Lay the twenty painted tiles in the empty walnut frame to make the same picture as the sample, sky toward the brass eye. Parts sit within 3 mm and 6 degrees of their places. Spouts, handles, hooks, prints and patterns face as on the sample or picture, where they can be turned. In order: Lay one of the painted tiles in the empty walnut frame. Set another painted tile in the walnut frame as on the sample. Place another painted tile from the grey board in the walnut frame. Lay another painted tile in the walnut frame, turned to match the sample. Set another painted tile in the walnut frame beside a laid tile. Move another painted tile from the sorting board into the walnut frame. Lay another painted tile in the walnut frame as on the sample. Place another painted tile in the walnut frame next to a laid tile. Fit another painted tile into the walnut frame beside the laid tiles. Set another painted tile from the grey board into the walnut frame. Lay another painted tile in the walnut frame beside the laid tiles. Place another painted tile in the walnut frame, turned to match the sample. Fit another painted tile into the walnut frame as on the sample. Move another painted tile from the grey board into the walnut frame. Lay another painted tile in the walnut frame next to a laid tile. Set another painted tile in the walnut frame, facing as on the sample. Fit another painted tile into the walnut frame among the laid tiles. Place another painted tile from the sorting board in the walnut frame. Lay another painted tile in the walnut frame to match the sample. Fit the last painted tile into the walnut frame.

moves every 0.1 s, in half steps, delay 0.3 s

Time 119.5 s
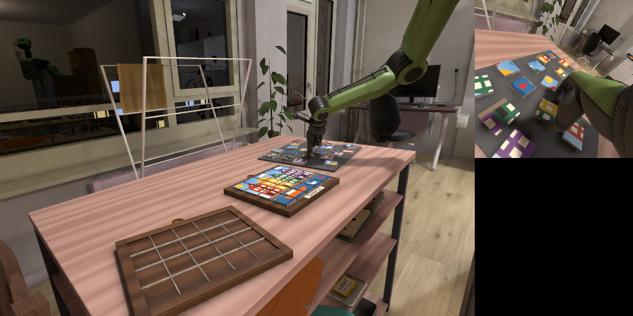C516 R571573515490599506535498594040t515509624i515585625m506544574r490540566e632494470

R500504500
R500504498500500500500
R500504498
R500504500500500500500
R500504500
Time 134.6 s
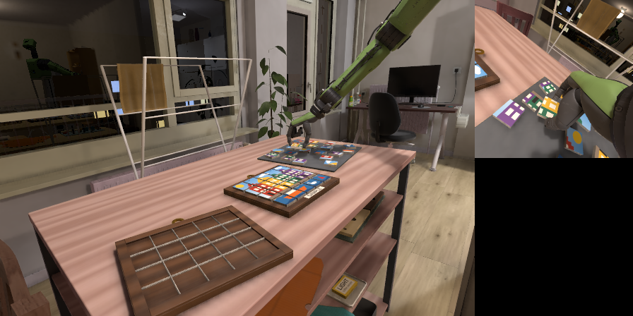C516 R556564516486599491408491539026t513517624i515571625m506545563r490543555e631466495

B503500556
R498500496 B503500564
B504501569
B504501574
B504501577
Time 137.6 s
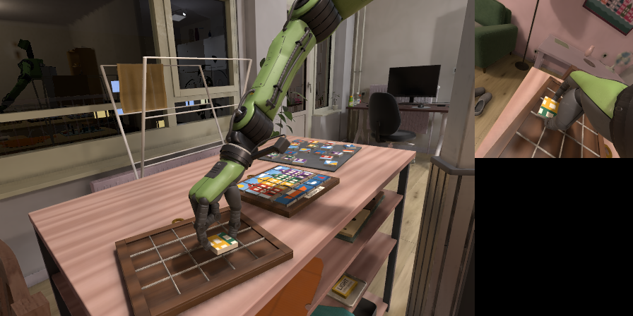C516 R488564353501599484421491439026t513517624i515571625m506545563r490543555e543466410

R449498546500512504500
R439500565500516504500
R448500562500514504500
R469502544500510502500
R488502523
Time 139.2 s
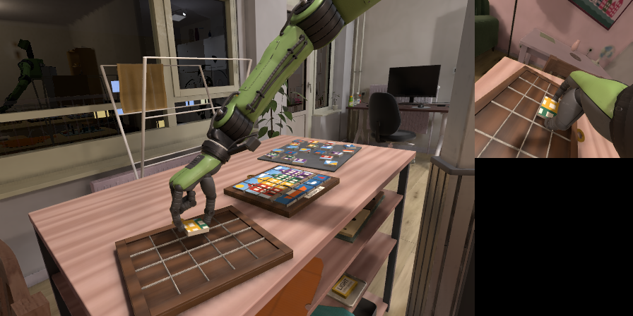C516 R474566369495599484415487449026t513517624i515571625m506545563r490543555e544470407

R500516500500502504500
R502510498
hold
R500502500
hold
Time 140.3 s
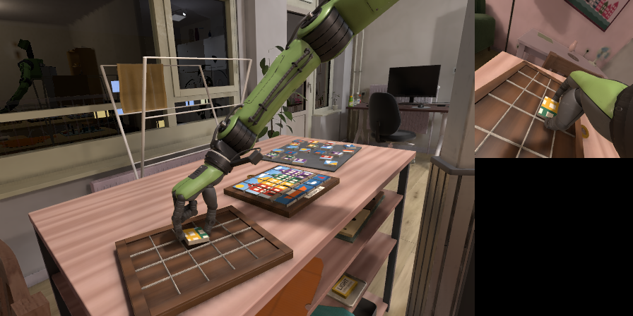C516 R474571370491598483415484450026t513517624i515571625m506545563r490543555e547477404

R500498500500500500500
hold
R500500500
hold
Rt501506499i501494499
Rt501500500i500500501
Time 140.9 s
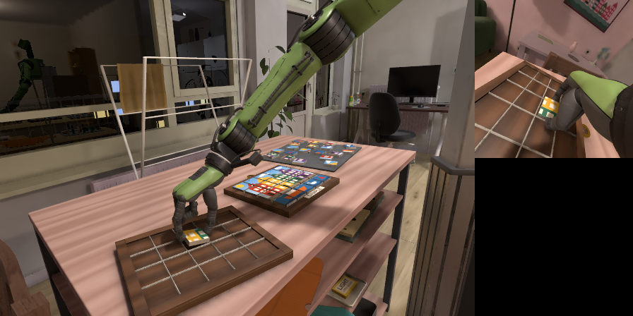C516 R474572370491598482415483450026t512516624i515571625m506545563r490543555e548478403

Rt500499500i500502500
Rt500497500i500502500
Rt500496500i500503499
Rt501496500i500506500m500499503r500499503
Rt502499500i500506500m500499506r500499505
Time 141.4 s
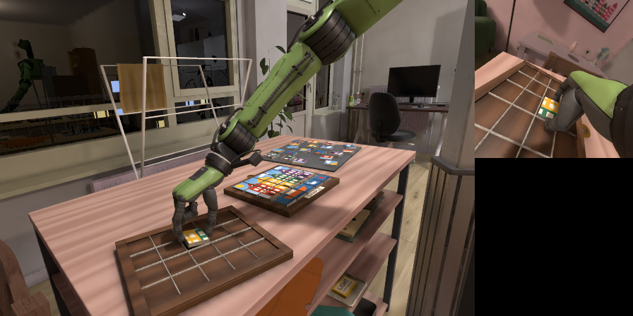C516 R474572370491598482415483450030t512514624i515573625m506545563r490543555e548478403

Rt502501500m500500506r500499505
Ri500502500m500500506r500499505
Rt501501500m500500505r500499505
Rm500500504r500499504
Rr500499503
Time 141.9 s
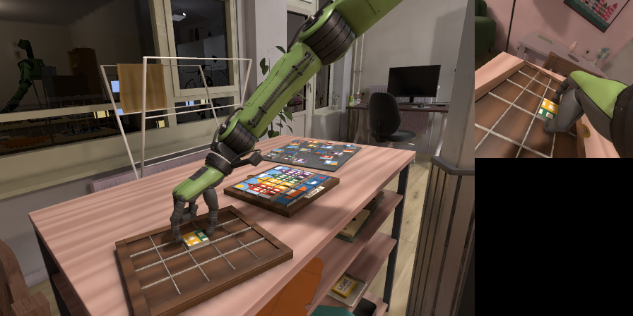C516 R474572370491598482415483450035t514512624i515580625m506544570r490542561e548478403

hold
Rm500500501
hold
R500496500
R500490500
R500480500500498496500
R502470500500496494500
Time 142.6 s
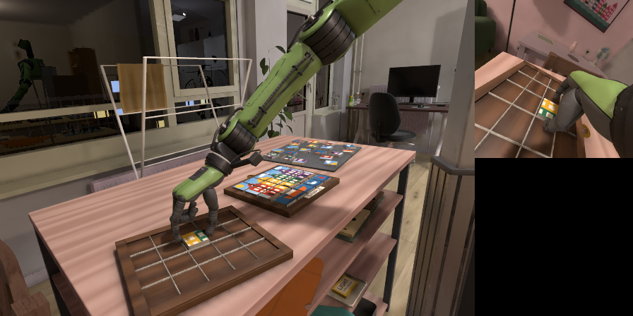C516 R474571370491598482415483450034t514513624i515580625m506544574r490540566e548478403

R510468499499494490500
R522472496495492486500
R540480495491488481500
R558488496486486475500
R572496499486486473500
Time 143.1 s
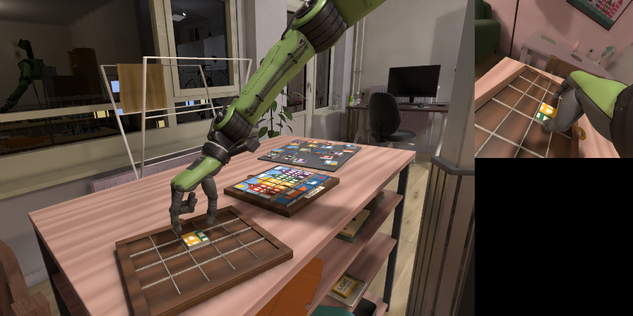C516 R476565370499598480416488447034t514513624i515580625m506544574r490540566e544470408

R582502502486486471500
R585504506486488471500
R583504512488490473500
R569504513490492479500
R547504511495496486500
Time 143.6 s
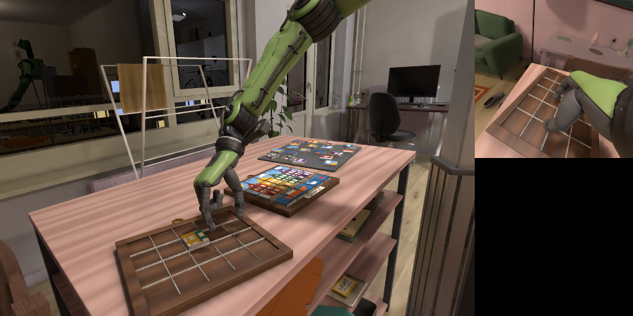C516 R495564369525592470422501438034t514513624i515580625m506544574r490540566e545465414

R524502504497498492500
R510500501
hold
hold
hold
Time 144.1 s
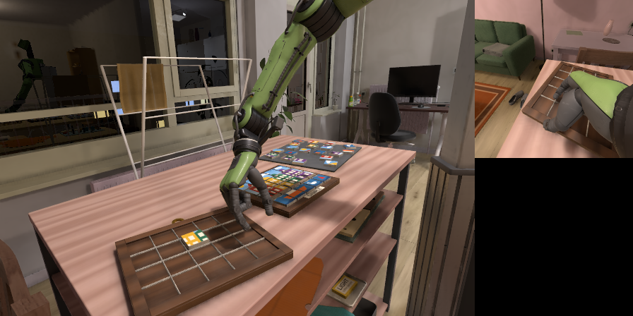C516 R507565371537587467425507434034t514513624i515580625m506544574r490540566e547465417

B500500498
B500500492
B500500483
B500500474
R500500504 B500500465
B500500457
B500500449
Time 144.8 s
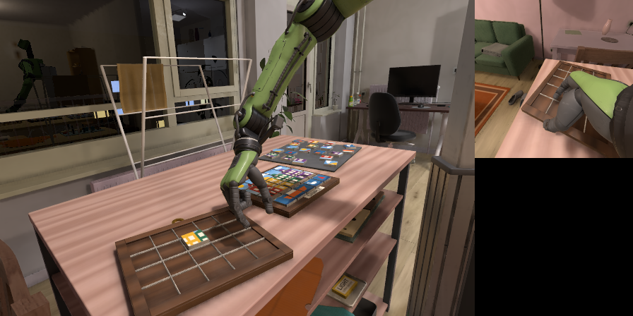C516 R506565376536587466423507437034t514513624i515580625m506544574r490540566e549465422

B500500442
B500500436
R500500502 B500500431
B500500426
B500500422
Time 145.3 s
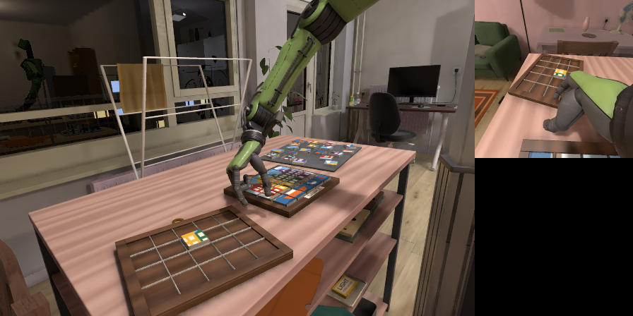C516 R509565406528587459412507454034t514513624i515580625m506544574r490540566e559465441

B500500418
B500500417
R502500500 B500500415
B500500415
B500500416
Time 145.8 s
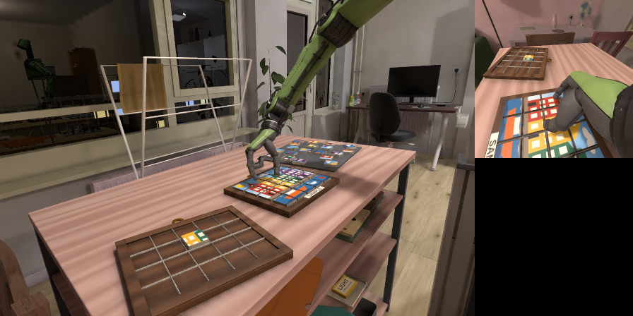C516 R521565443516587453403507478034t514513624i515580625m506544574r490540566e581465466

B500500419
B500500421
B500500425
B501500430
B501500436
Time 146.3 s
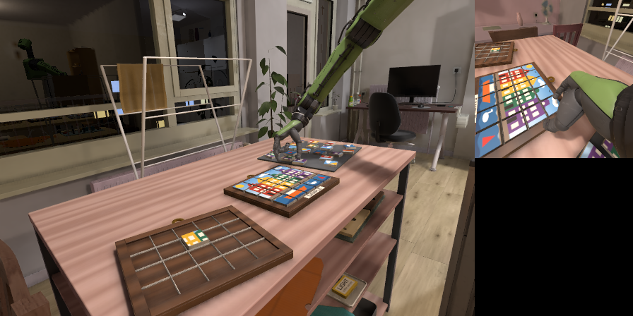C516 R547565480501587450401507509034t514513624i515580625m506544574r490540566e611465483

B500500441
R498498498 B499500448
B500500456
B500500465
R498500498 B500500473
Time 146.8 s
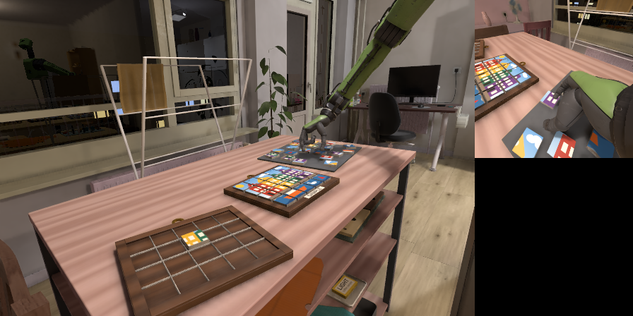C516 R577565504489587452406507534034t514513624i515580625m506544574r490540566e636465490

B500500482
R498500498 B500500491
R498500498
hold
hold
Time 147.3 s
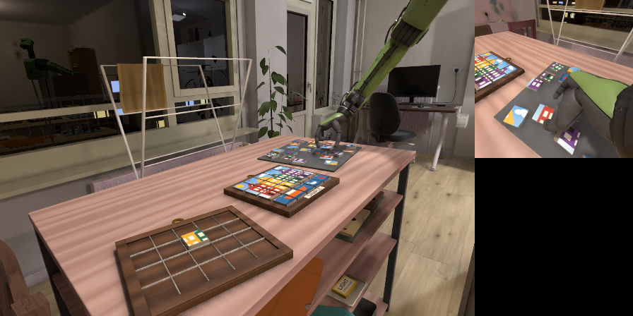C516 R588565510484587453410507542034t514513624i515580625m506544574r490540566e646465492

hold
hold
R497504490
R493510480500502502500
R490522471500504504500
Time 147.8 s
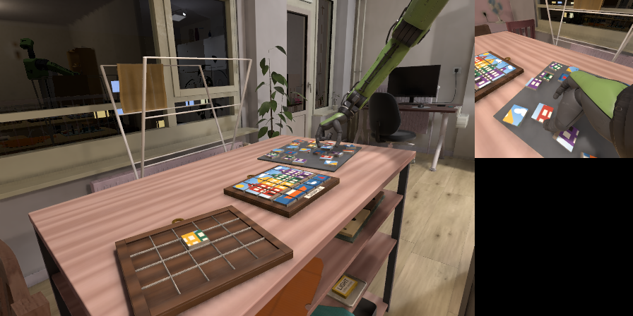C516 R588565510484587453410507542034t514513624i515580625m506544574r490540566e646465492

R490530471502506506500
R495536480506508506500
R497536492508508505500
R500528498506506504500
R500518500504504502500t501505500i500496500
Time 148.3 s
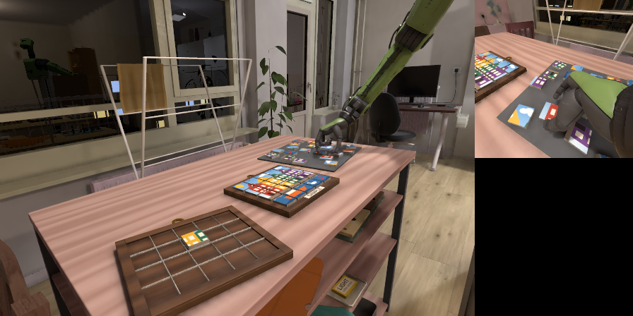C516 R586571504480587455411503546034t514513624i515580625m506544574r490540566e648471488

Rt501512500i500489500
R500502498t500504500i500496500m500500499r500500499
Rt500509499i501492499m500500497r500500497
Rt500511498i501489498
Rm500500497r500500497
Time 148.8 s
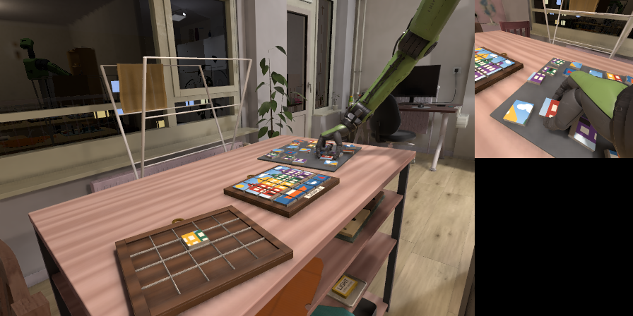C516 R586575504477588459413500549026t516518624i515575626m506544574r490540566e648475485

Rt500512498i501489498m500500497r500500497
R500500500m500500497
R498492500498498500500m500500497r500500497
R498480502496496498500m500500497
R490464503494494496500m500500497r500501497
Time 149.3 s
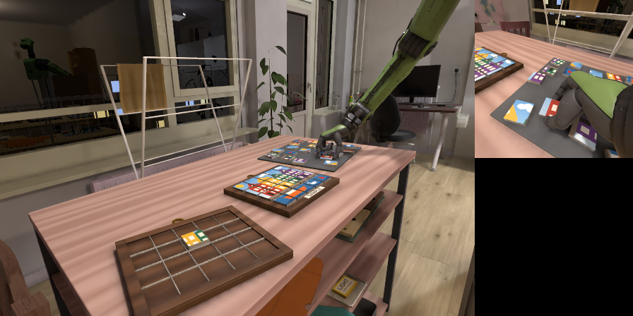C516 R586575504477588459413500549025t516519624i515574625m506544569r490540561e648475485

R482454505492496495500
R457458511494504494500m500500497r500501498
R433466517498514496500
R415472522500524500500
R406472527502532502500m500501499r500501499
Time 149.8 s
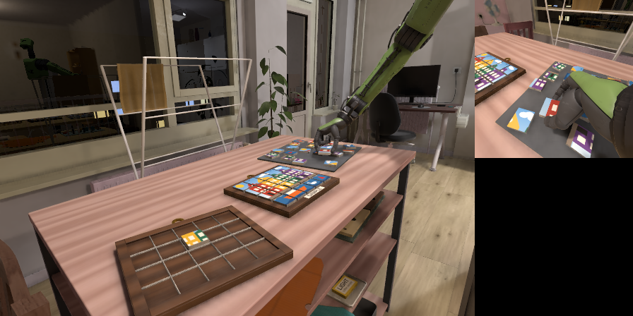C516 R579566506480587454413506548025t515519624i515574625m506544564r490542557e646467491

R406472529504536504500
R412472529506538506500
R422474526506538506500
R430476523506538506500
R436478523505538508500
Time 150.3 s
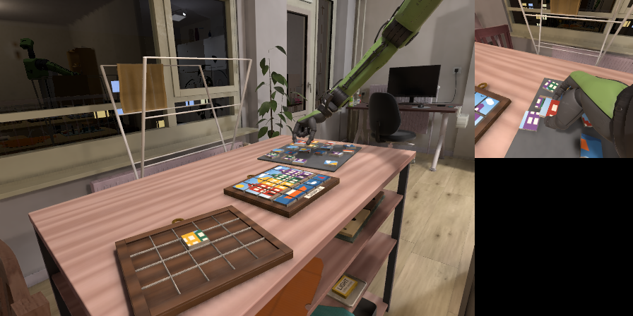C516 R557559513468587463429503570025t515519624i515574625m506545563r490543556e637465493

R441478522505538508500
R445480520505538508500
R449482518505538508500
R451482518504540506500
R451484518502540506500
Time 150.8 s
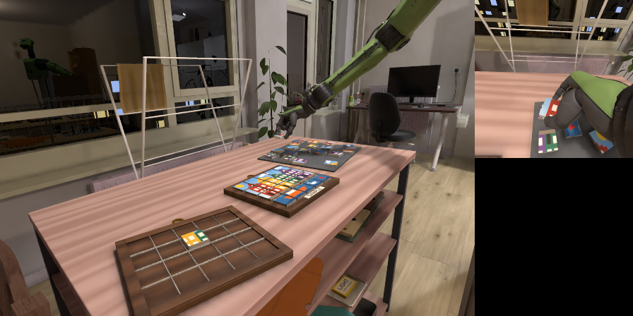C516 R540553520452586481457496590025t515519624i515574625m506545563r490543556e631469491

R453484516500538504500
R455484515500538502500
R457484513498538500500
R459484511496538500500
R462484507492538499500
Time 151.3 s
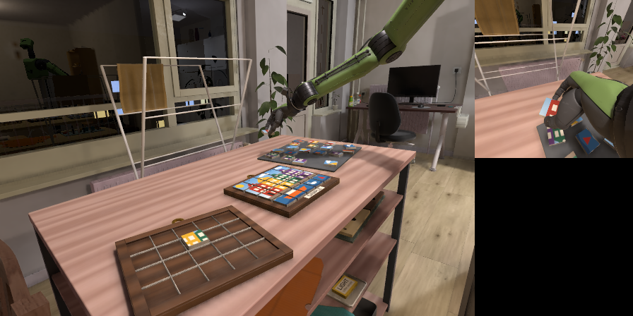C516 R528549525445584501491493599025t515519624i515574625m506545563r490543556e621479484

R466484503492538497500
R470486498490536495500
R476486496488532495500
R483490493490524497500
R492492495494514496500
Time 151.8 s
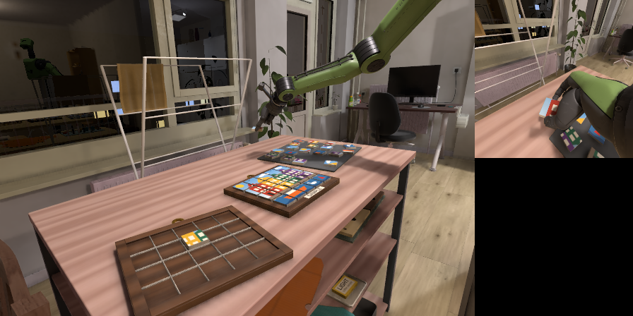C516 R518546527450585513526500597025t515519624i515574625m506545563r490543556e604484475

Rt502511498
R500498500
R500500500500500500500
hold
hold
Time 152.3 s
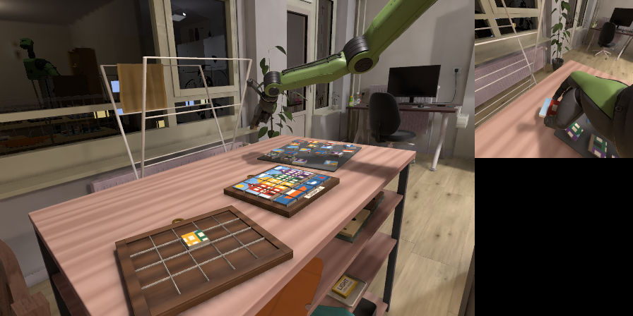C516 R516544526454587515537504593025t516519624i515574625m506545563r490543556e597484472

B500500505
B500500514
R500498500 B500500525
R498498498 B500500535
R498498496 B500500545
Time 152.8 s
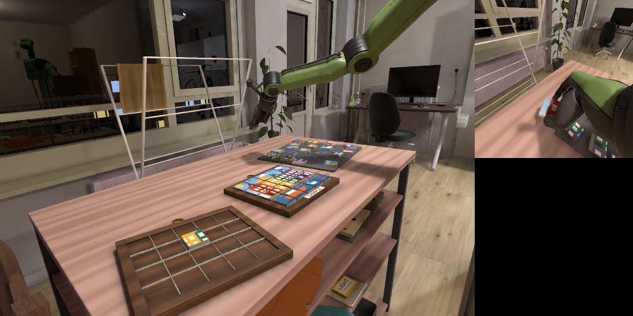C516 R513544524454587514536504593025t516519624i515574625m506545563r490543556e595484471

B500500553
R500498496 B500500561
B500500567
B500500573
R498500498500500500500 B500500577
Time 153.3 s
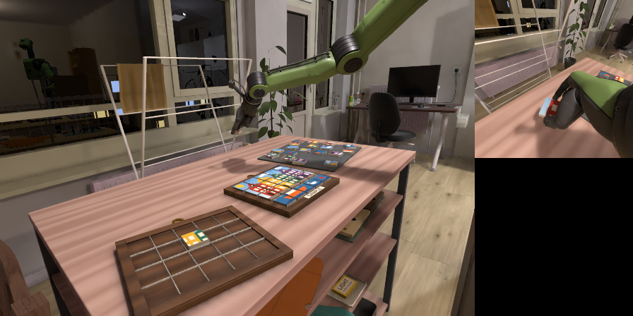C516 R490544497452587506519504598025t516519624i515574625m506545563r490543556e580484459

B500500580
B500500582
R502498498 B500500583
B500500582
B500500580
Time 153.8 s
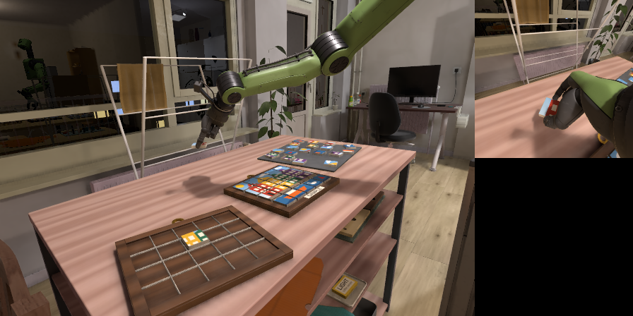C516 R463544446452588492491505599025t516519624i515574625m506545563r490543556e560484435

B500500577
Rt500511498 B500500572
B500500565
R500500502 B500500558
B500500550
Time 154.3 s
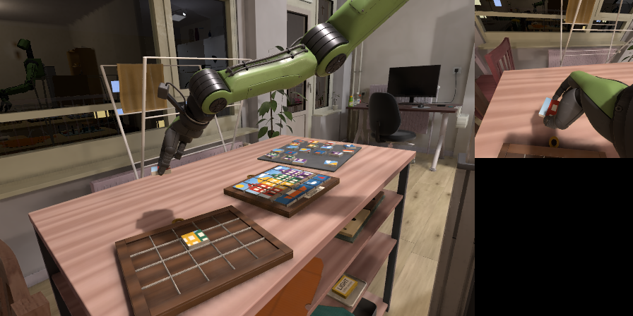C516 R452544388457588479463504593025t516519624i515574625m506545563r490543556e548484406

B500500542
R500500502 B500500532
B500500522
R500500502 B500500512
R500500504
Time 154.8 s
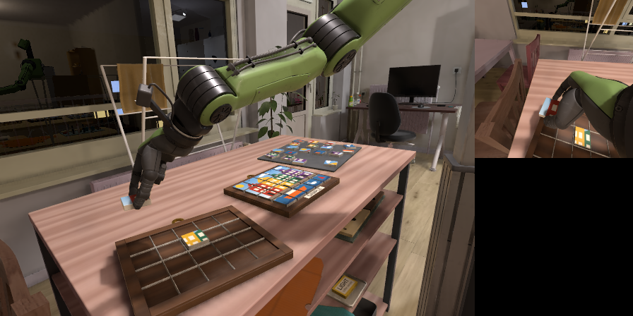C516 R453544353461588471447504585025t516519624i515574625m506545563r490543556e545484387

hold
hold
hold
hold
hold
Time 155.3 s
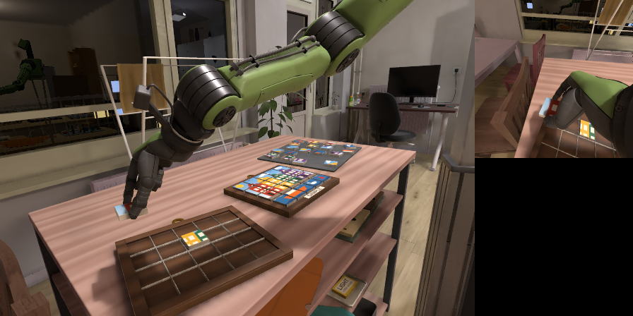C516 R454544350461587471445504584025t516519624i515574625m506545563r490543556e545484385

R500508500e500510500
R500524500e500524500
R500540500e500538500
R500552500e502544498
R500554498e502548496
R500550498e500546498
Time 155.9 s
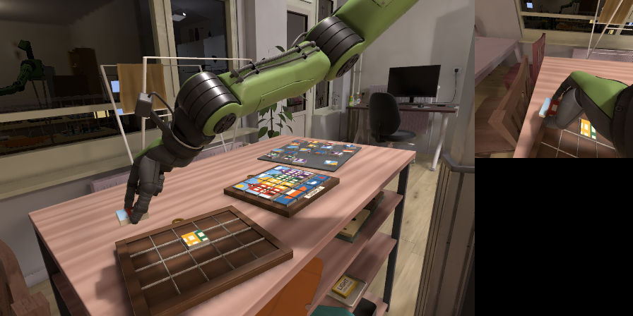C516 R454551350462587470445504584025t516519624i515574625m506545563r490543556e545488385

R500544498e500546500
R502540500e500544502
R502530500e498542506
R500514500e498524504
hold
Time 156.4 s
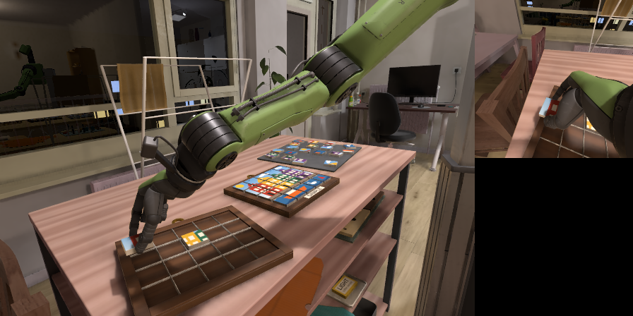C516 R454562350462588470445505584025t516519624i515574625m506545563r490543556e545501385

hold
hold
hold
R499504514502502500500
R498508526502502502500
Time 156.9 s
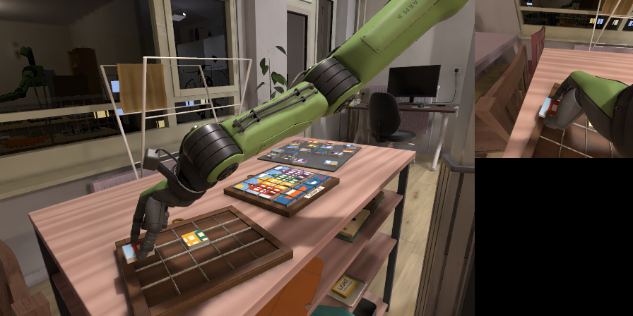C516 R454564350461587471445504584025t516519624i515574625m506545563r490543556e545504385

R499512536502502502500
R499518536502502502500
R498524524500502500500
R499526508498500498500
R502520500
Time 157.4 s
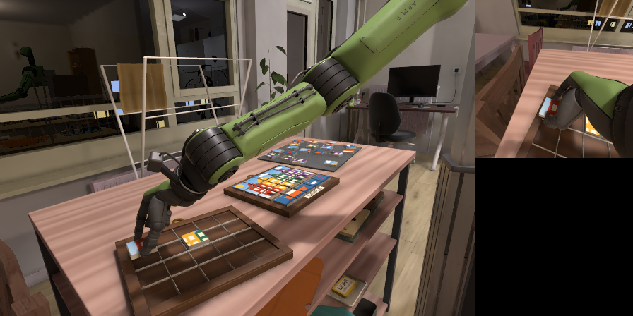C516 R453567356460588473447502585025t516519624i515574625m506545563r490543556e545504388

R502512500
R500504500500500500500
R500502500
hold
hold
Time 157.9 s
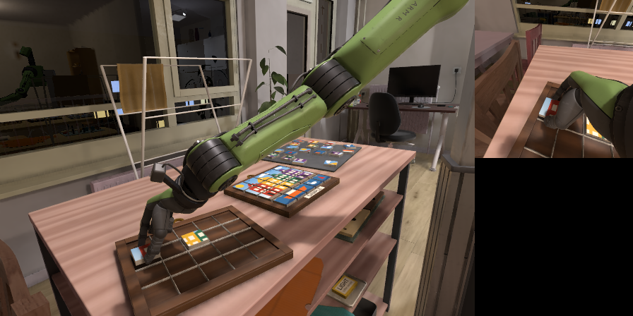C516 R453571358461588472447504584025t516519624i515574625m506545563r490543556e545504386

hold
R500498498
R500498496502502498500
hold
R500502498
R500504500500500500500
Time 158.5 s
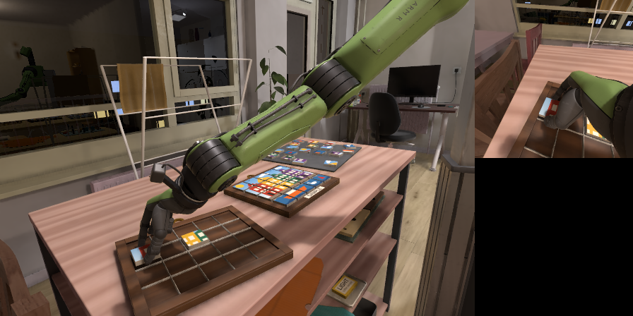C516 R453571357462588472447504585025t516519624i515574625m506545563r490543556e545504386

R500506500
R500504500500500500500
hold
hold
hold
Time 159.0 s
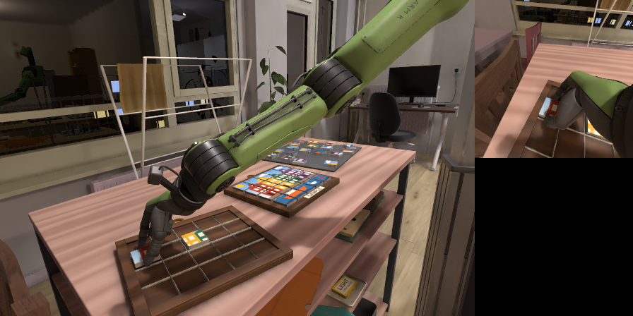C516 R453572357463588472447505585025t516519624i515574625m506545563r490543556e545504384

R502500500t500506499i501494499
Rt500501500i500499500
Rt500499500i500501500
Rt500497500i500503500
Rt500496500i500504500
Rt500496500
Ri500502500m500499505r500498504
Ri500501500m500499506r500499505
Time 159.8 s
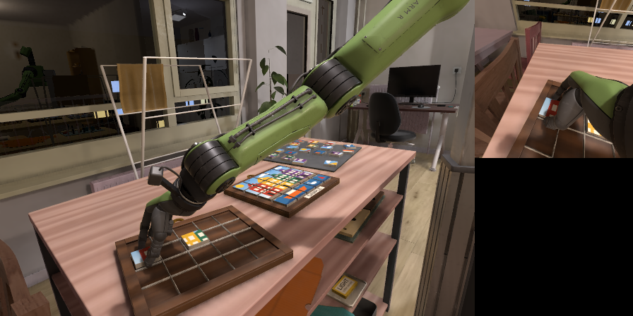C516 R453573357463588472447505585030t516516624i515578625m506545563r490543556e545504384

Ri500501500m500500506r500499505
Rm500500506r500499506
Rt499499500m500500505r500499505
hold
Rm500500502
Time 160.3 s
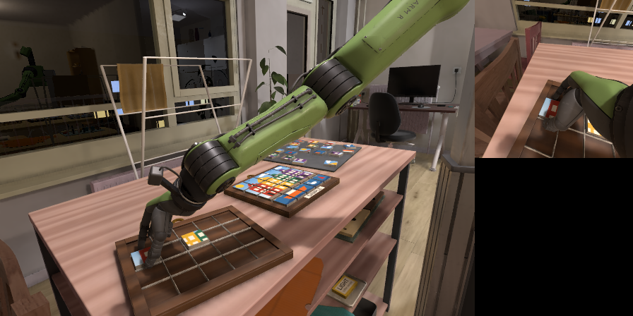C516 R453573357463588472447505585033t516514624i515580625m506544570r490541562e545504384

R500494500
R500486498502500502500
R502474498504502502500
R506462498508502501500
R515460491512502497500
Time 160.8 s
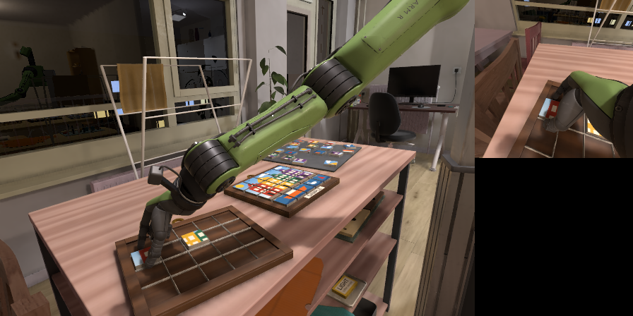C516 R453571357462588473447504585034t515513624i515580625m506544574r490540566e545504385

R529470486515502489500
R545480481521502480500
R557486478524500474500
R567490481524500470500
R571494487524500468500
